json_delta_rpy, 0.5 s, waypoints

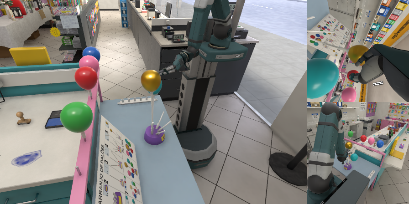R 260 -460 251, -17 -89 -43, 94 -28 21, 15, tips 15 26 125, 15 68 125, 6 43 74. Base. Camera 1054 -720 673, -77 21 -60, 25 97 3

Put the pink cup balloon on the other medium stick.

{"arm": {"position": {"x": -67.7, "y": -171.9, "z": 20.6}, "rotation": {"roll": 0.1, "pitch": 13.0, "yaw": -8.7}, "thumb": {"thumb_x": 0.1, "thumb_y": 0.0, "thumb_z": 0.0}, "index": {"index_x": -0.1, "index_y": 0.0, "index_z": 0.0}, "middle": {"middle_x": -0.1, "middle_y": 0.3, "middle_z": -0.6}}}
